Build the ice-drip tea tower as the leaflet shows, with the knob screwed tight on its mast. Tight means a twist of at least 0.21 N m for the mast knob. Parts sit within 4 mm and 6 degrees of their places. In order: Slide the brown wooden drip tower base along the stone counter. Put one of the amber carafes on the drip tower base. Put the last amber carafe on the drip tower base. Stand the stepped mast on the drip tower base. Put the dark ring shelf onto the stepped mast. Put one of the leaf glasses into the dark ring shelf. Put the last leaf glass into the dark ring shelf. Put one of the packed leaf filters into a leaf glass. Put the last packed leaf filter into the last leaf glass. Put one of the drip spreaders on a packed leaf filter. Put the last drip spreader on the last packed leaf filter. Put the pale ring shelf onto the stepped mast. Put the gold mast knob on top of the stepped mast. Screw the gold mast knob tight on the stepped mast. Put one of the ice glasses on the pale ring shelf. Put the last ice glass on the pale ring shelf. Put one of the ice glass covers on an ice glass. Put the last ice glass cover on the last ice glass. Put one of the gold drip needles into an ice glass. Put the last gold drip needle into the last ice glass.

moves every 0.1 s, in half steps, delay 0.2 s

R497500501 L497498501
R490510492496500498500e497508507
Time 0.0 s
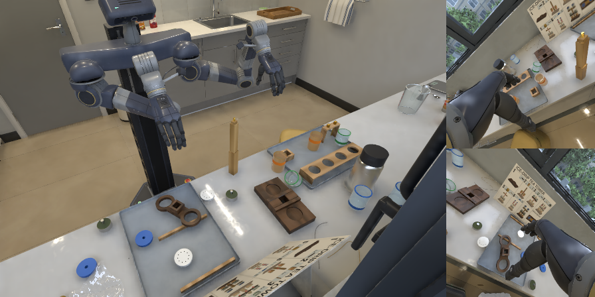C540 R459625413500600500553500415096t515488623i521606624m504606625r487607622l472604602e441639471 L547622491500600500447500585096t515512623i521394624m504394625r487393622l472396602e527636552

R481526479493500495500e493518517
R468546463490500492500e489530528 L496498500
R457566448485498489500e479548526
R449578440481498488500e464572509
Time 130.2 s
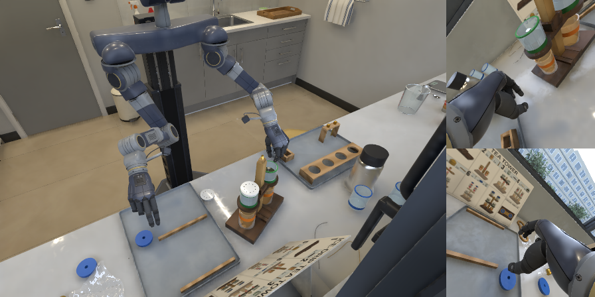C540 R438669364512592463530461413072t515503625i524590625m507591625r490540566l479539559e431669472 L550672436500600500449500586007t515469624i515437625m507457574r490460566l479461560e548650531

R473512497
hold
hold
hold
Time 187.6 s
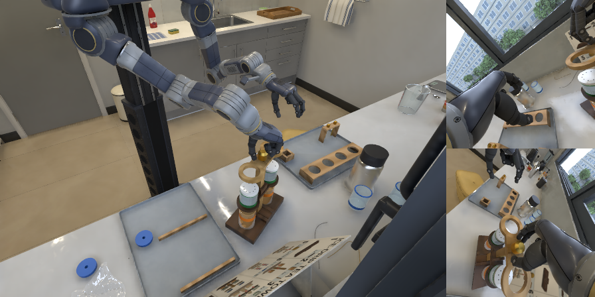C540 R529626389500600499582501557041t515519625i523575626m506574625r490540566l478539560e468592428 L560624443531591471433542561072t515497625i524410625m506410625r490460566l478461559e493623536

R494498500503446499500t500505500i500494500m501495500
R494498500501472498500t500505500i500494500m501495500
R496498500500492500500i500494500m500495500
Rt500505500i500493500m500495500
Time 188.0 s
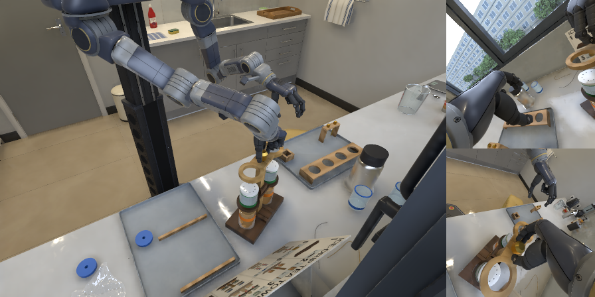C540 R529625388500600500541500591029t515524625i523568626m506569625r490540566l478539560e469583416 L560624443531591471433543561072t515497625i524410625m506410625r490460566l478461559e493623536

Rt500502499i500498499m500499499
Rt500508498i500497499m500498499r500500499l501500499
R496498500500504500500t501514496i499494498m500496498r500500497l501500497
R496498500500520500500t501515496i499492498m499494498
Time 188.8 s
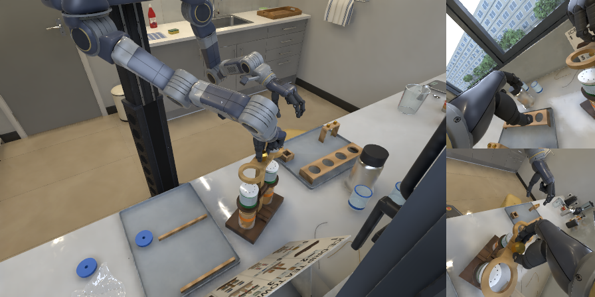C540 R529626388500600500559500581023t514527624i524564626m506566625r490540562l479539556e469590424 L560624443531591471433542561072t515497625i524410625m506410625r490460566l478461559e493623536

R497498501500612500500e476546594
R496498500500614500500t503514496r500501497l500501498
R496498498499614502500
R498498499499612502500e476514574
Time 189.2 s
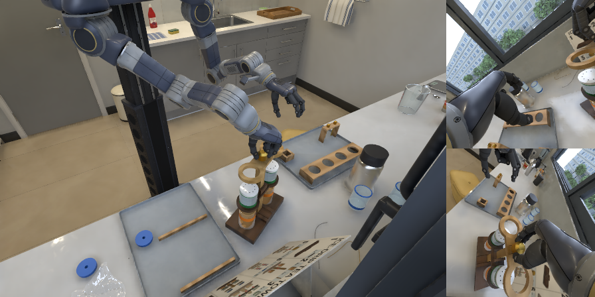C540 R529626389500600500599500513023t514527624i524564626m507566625r491540559l479539554e463601445 L560624443531591471433542561072t515497625i524410625m506410625r490460566l478461559e494623536

R497498501498606499500t504514496r499501499l500501499
R497498501497604501500
R498498499499604502500
R500498500499604502500i498492497m499493497r500501499l500501499
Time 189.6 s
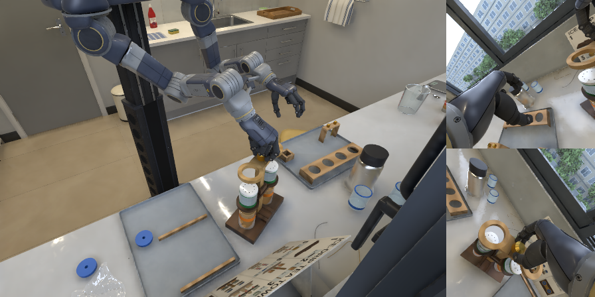C540 R529626389500600501576500435023t515527624i524564626m507566625r490541557l479540552e459602458 L560624443531591471433542561072t515497625i524410625m506410625r490460566l478461559e494623536

R499498502499604502500
R499498502499604502500
R498498499499606502500r500502499
R496498498499602502500
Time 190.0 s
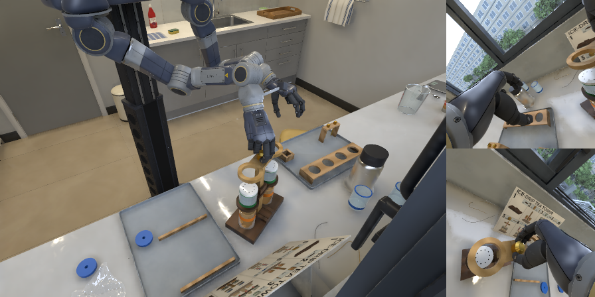C540 R529626389500600501508501400023t516527624i524564625m506565625r490542556l478542551e466594459 L560624443531591471433542561072t515497625i524410625m506410625r490460566l478461559e493623536

R496496498498580499500
R496496498498554499500
R494496498500528500500
R494496500
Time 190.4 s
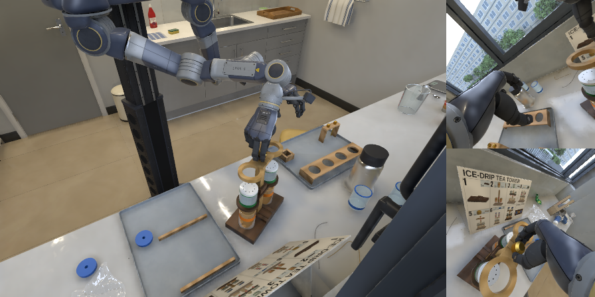C540 R529626389500600499445499417023t516527624i523564625m506565625r490543556l478542551e475581448 L560625443531591471433542561072t515497625i524410625m506410625r490460566l478461559e493623536

hold
hold
hold
Rt501509498i499495499m500496499
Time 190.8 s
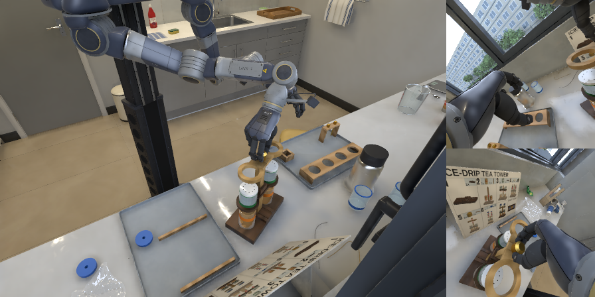C540 R529626389500600500438499421023t516527624i523564625m506565625r490543556l478542551e475580447 L560624443531591471433542561072t515497625i524410625m506410625r490460566l478461559e493623536

R498496499501494498500t500501500i500499500m500499500e501496507
R497498501501476498500t500499500i500501500m500501500
R495498502500454500500t500498500i500502500m500502500
R495498502500426500500t500497500i500503500m500504500
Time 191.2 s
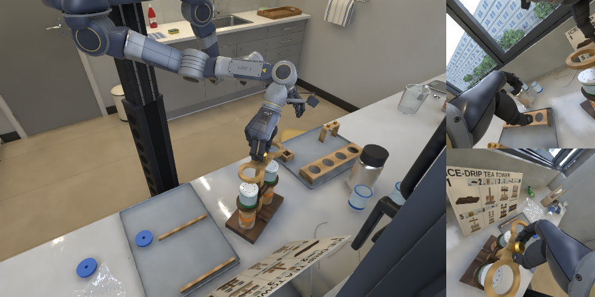C540 R529626388500600500445500417025t516525624i524565626m506566625r490543556l478542551e475581450 L560625443531591471433542561072t515497625i524410625m506410625r490460566l478461559e493623536

R496500500500406500500t499494500i500508500m500506500r500499501l500499501
R496500500498398499500t499495500m500506500r500499502l501497503e451560540
R496498498498396499500r500498506l500499504
R494498498500396500500m500502500r500499504l500499503
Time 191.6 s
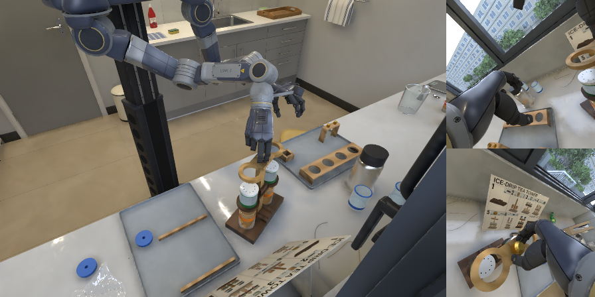C540 R529626389500600501507501400037t516520624i524572626m506572625r490543557l478540552e465595460 L560624443531591471433542561072t515497625i524410625m506410625r490460566l478461559e493623536

R496500498500398500500r500497504l500500505
R496500498500400500500r500498504
R496500498500398500500l501500504
R496500498500394500500e519496443
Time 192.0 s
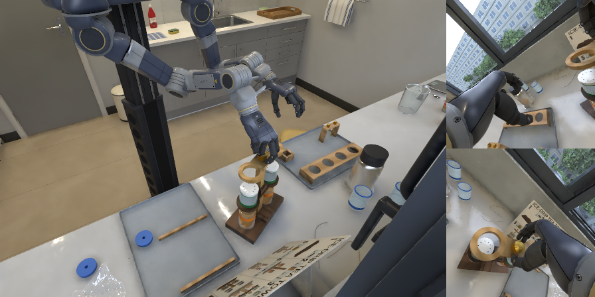C540 R529626389499600500575500434040t515519624i524574626m506574625r490539563l478539558e460602458 L560624443531591471433542561072t515497625i524410625m506410625r490460566l478461559e494623536

R496500500501390498500r500501501l500500501
R497498501503386499500r500501501
R497498501502384501500e534458402
R496498500502386501500
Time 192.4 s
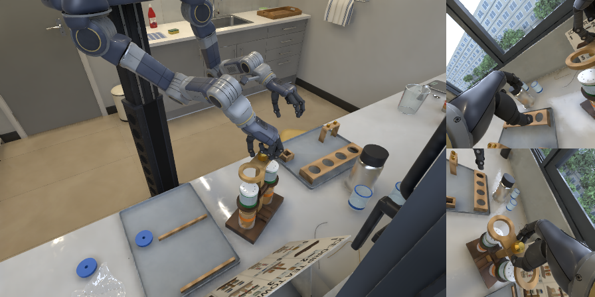C540 R529626389500600499600500510040t515519624i524574626m506574625r490540565l479539560e464600443 L560624443531591471433543561072t515497625i524410625m506410625r490460566l478461559e494624536

R496498500502392501500
R494498500504398502500t500503500i500497500m500498500
R494498500502414501500t500505500i500494500m500495500
R494498500502432501500
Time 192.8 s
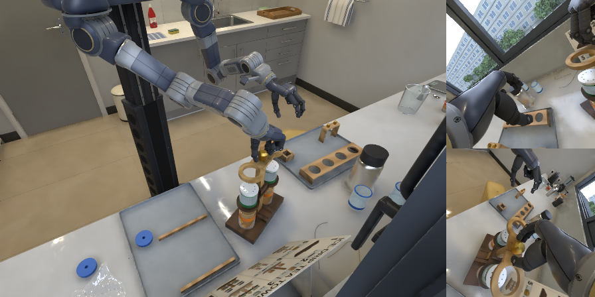C540 R529626389500600499560501580039t515520624i524573626m506574625r490540566l479539560e469588422 L560624443531591471433543561072t515497625i524410625m506410625r490460566l478461559e493623536

R495498502502460501500t500504500i500494500m500495500
Rt500504500i500494500m500495500
Rt499504500i500494500m500495500
Rt499504500m500495500
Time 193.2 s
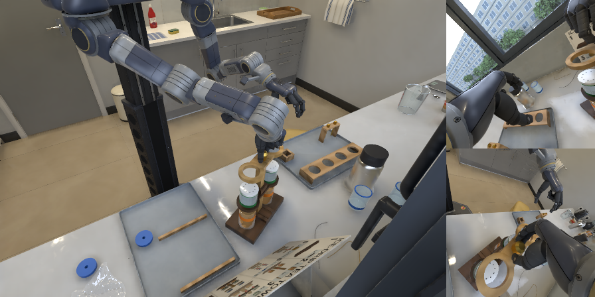C540 R529626388499600500531500595026t516525624i524566626m506567625r490540566l479539560e470580413 L560624443531591471433542561072t515497625i524410625m506410625r490460566l478461559e493623536

Rt500503499i500497499m500499499
Rt501509498i499496498m500498498r500500499l500500498
R496498500501520498500t501514496i499493497m500495497r500500497l501500497
R496498500501544498500t501514496m500494498e500538543
R497498503498568499500t502514496i499492498m500493498r500500497l501501497
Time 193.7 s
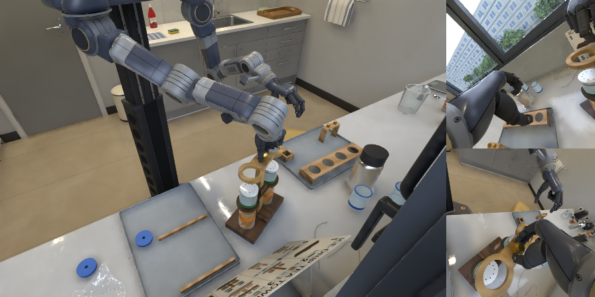C540 R529626388499600500533500594023t515526624i524564625m506566625r490540565l478539559e469582415 L560624443531591471433542561072t515497625i524410625m506410625r490460566l478461559e493623536

R497498503499588502500t503513497r500500497
R497498501500602500500l500500498
R498498499498610499500r500500497l500500498e479548593
R497498501500612500500
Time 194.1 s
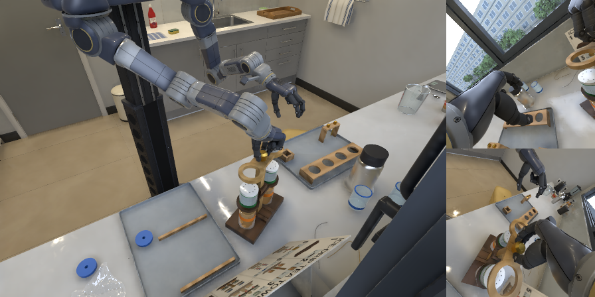C540 R529626389500600500579500561022t515527624i524563625m506565625r491540561l479540555e467594432 L560624443531591471433542561072t515497625i524410625m506410625r490460566l478461559e494624536

R496498500500614500500r499501497l500501498e471532590
R496498498499612502500
R498498499499608502500
R498498499497606501500t503514497r500501499l500501499e489496558
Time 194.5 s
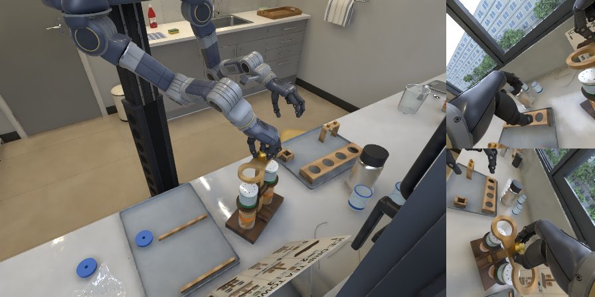C540 R529626389500600501598500480022t515527624i524563625m506565625r490541558l479541553e462602452 L560624443531591471433542561072t515497625i524410625m506410625r490460566l478461559e493623536

R497498501497604501500
R499498502500604500500
R499500502499604502500t503514496r500501499l500500499
R500500500499604502500
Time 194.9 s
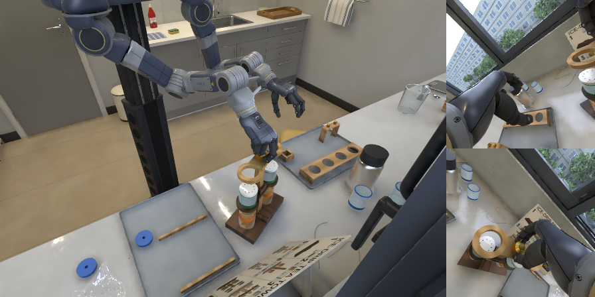C540 R529626389500600501554501416022t515527624i524563625m507565625r490542557l478542552e461599461 L560624443531591471433542561072t515497625i524410625m506410625r490460566l478461559e494623536

R498498499499606502500
R498498499499608502500
R497498497497592501500
R496498498498570499500
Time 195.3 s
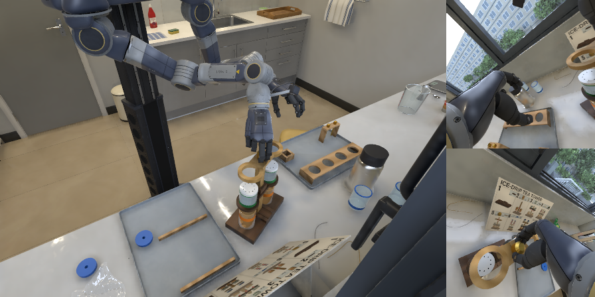C540 R529626389500600501478501403022t516527624i524563625m506565625r490542556l478542551e471587455 L560624443531591471433543561072t515497625i524410625m506410625r490460566l478461559e494623536

R494496500500540500500
R494496500500514500500
hold
R497498501501500498500
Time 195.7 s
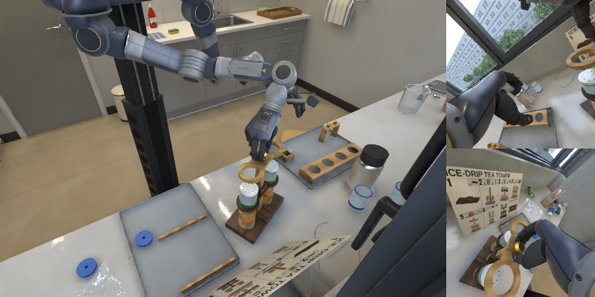C540 R529626388499600499438499421022t516527624i524563626m506565625r490542556l478542551e476580447 L560625443531591471433542561072t515497625i524410625m506410625r490460566l478461559e493623536

R497498501
hold
Rt502510498i499494499m500496499r500501500
R496498500500498500500t500503500i500498500m500499500r500501500
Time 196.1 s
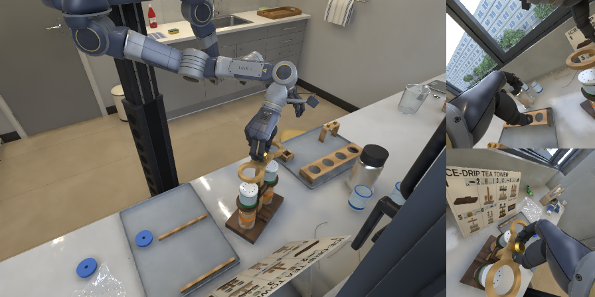C540 R529626389500600500438500421022t516527624i524564626m506565625r490542556l478542551e476580447 L560624443531591471433542561072t515497625i524410625m506410625r490460566l478461559e493623536

R496498500500492500500t500499500i500501500m500501500r500499500
R496498500500478500500t500498500i500502500m500502500r500499500e493512521
R496498500500460500500t500497500i500504500m500504500
R496500500500432500500t500496500i500505500m500505500
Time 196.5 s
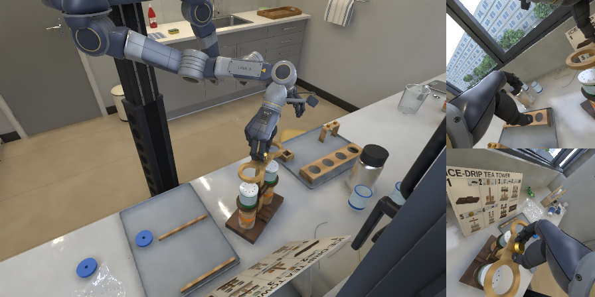C540 R529626389500600500445500417026t516525625i525565626m507566625r490542556l478542551e475581450 L560624443531591471433542561072t515497625i524410625m506410625r490460566l478461559e493623536

R496500500500406500500t499494500i499508500m500507500r500499502l500499501
R496498500500396500500t499496500r500499506l501498505e450560547
R496498500500396500500r500499505l501499504
R496500498500398500500l501499506
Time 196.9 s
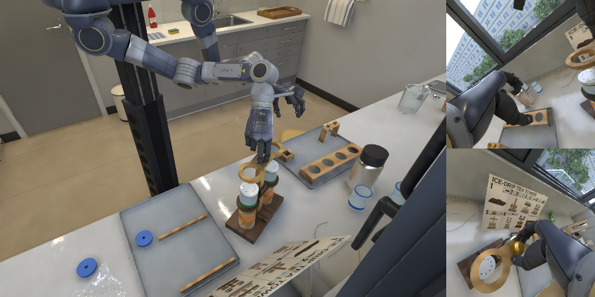C540 R529626389500600501505501400039t516519625i524573626m507574625r490541559l478540553e465594461 L560624443531591471433542561072t515497625i524410625m506410625r490460566l478461559e493623536

R496500498500400500500r500500502
R496498498500400500500r500500502l500499504
R496498498500396500500r500500502l500500502
R496500498501394498500r500500502
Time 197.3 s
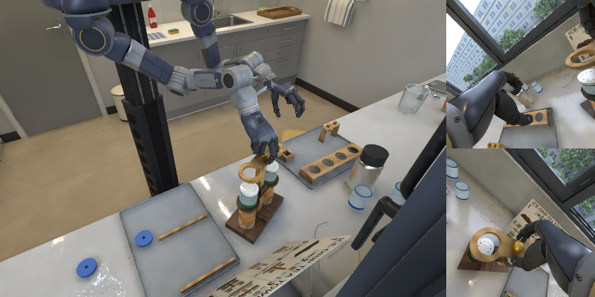C540 R529626389499600500573501432041t515519625i524574626m507575625r490541563l479539559e461601460 L560624443531591471433542561072t515497625i524410625m506410625r490460566l478461559e494623536

R496500500501390498500r500500502e527486429
R497500501502386501500
R497500501502384501500r500500501
R496498500502386501500e529452397
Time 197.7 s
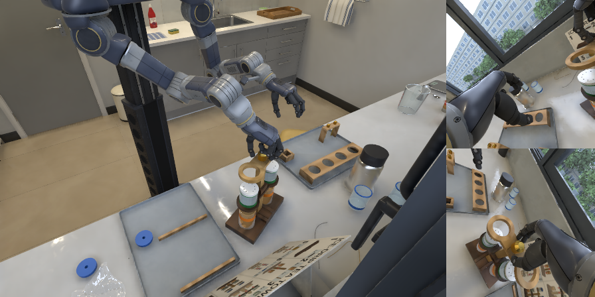C540 R529626389500600499600501508041t515519625i524574626m507575625r490541565l479539560e465599445 L560624443531591471433543561072t515497625i524410625m506410625r490460566l478461559e494624536

R496498500504390502500
R496496500503396499500t500505500i500493500m500495500
R492498499503418499500t500506500
R492498499502446501500t500505500i500492499m500495500
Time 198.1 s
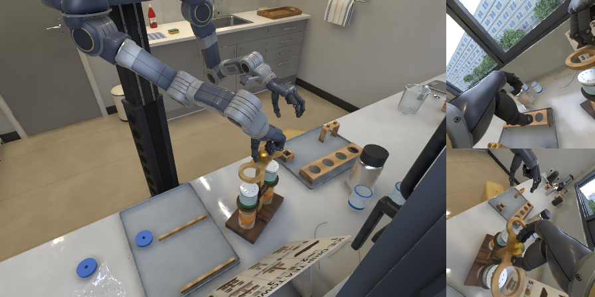C540 R529626389500600499561500579038t515520625i524572626m507573626r490541566l479539560e469588424 L560624443531591471433543561072t515497625i524410625m506410625r490460566l478461559e493623536

R495498502500472500500t500505500i500492499m500494500
R497498503500492500500t500505500m500495500
Rt499500500i500499500m500494500
Ri500501500m500494500
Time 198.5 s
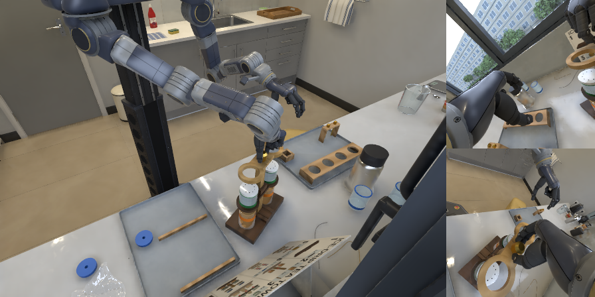C540 R529626389500600500539500592025t515525625i524564626m507566626r490541566l479539560e470582416 L560624443531591471433542561072t515497625i524410625m506410625r490460566l478461559e493623536

Rt500508498i499496499m500498499
R496500498500504500500t501514497i499493499m499497498r500500498l500500497
R496498500500520500500t501512498i499495499r500500497l501500497
R495498502500540500500t501511498i499494499m500495498
R497498503500568500500t502511497i499494498r500500497l501501497e496544563
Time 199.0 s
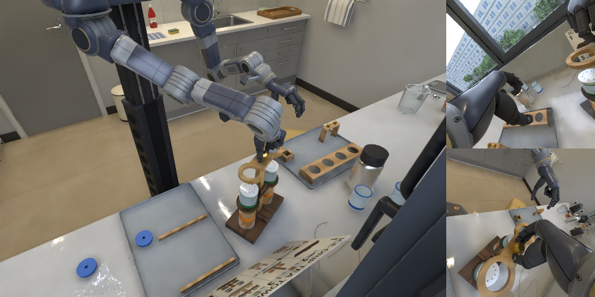C540 R529626388500600500542500591024t515526625i524564626m506565626r490541564l479539558e470584418 L560624443531591471433542561072t515497625i524410625m506410625r490460566l478461559e493623536

R497498501498592499500
R497500501500606500500t503513497i499493498m499493497r499500497l500500498
R497500501500612500500t503514497r499500497l500500498e477544597
R496498500499614502500t503516496i499492498m499492497l500500498
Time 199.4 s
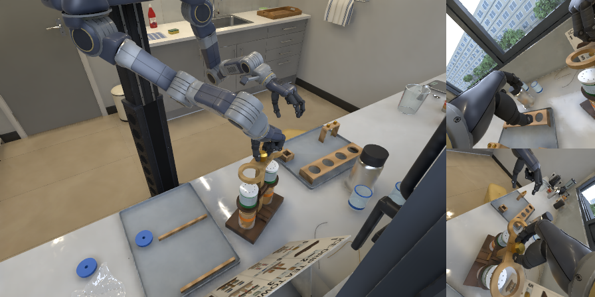C540 R529626389500600500585500553023t514526624i524564626m507565626r491541561l479540555e467595435 L560624443531591471433542561072t515497625i524410625m506410625r490460566l478461559e494624536

R496498500499614502500r500501497l500501498
R498500499498612499500l500501498e474516578
R498500499498608499500
R497498501499602502500
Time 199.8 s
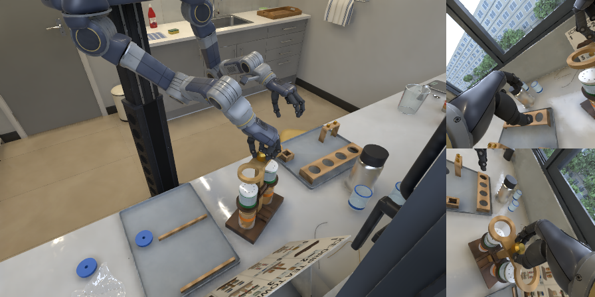C540 R529626389500600501595500470023t514527624i524563626m506565625r490541557l478541552e461601454 L560624443531591471433542561072t515497625i524410625m506410625r490460566l478461559e494623536

R497498501499600502500i498492497r500502499l500501499
R500500500499600502500
R500500500499602502500
R497498501499604502500
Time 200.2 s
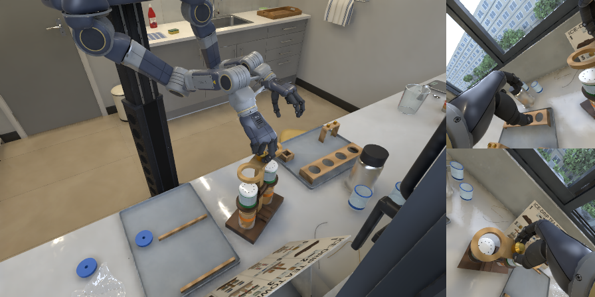C540 R529626389501600501547501412022t514527624i524563625m506565625r490542556l478542551e462598462 L560624443531591471433542561072t515497625i524410625m506410625r490460566l478461559e494623536

R498498499499606502500
R498498499499602502500
R496498498498582499500
R494498498498558499500
